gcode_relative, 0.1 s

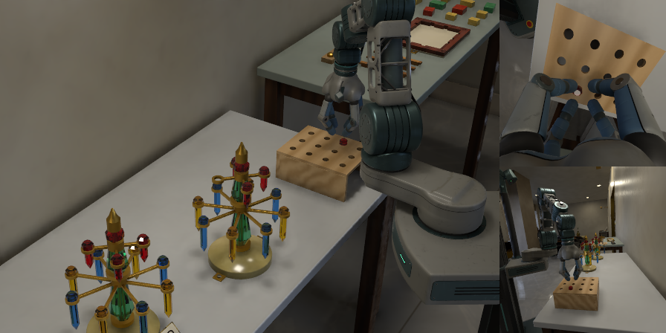R 237 -438 147, 0 1 -100, 49 -87 0, 31, tips 0 -25 157, 25 0 157, 0 25 157, -25 0 157. Base. Camera 561 1347 1142, -4 -85 -53, -100 4 2

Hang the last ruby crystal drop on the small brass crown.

G91 G1 X-4.2 Y-4.4 Z-2.5 A0.0 B0.0 C0.0 S31.0
